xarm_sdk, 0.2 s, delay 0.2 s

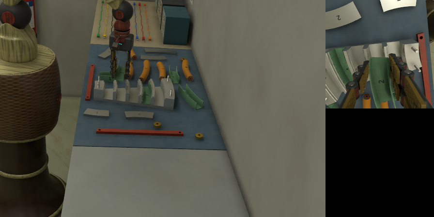R 470 -18 139, 0 8 -100, -99 12 1, 38. Base. Camera 641 -1599 935, 1 86 -51, 99 4 10
arm.set_servo_cartesian([470.1, -18.2, 139.5, 179.4, 4.7, -96.7])
arm.set_gripper_position(246)
base.move(0.0, 0.0, 0.0)

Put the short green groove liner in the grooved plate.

arm.set_servo_cartesian([478.7, -66.3, 98.9, 179.9, 4.3, -97.6])
arm.set_gripper_position(181)
base.move(0.1, -0.1, 0.0)
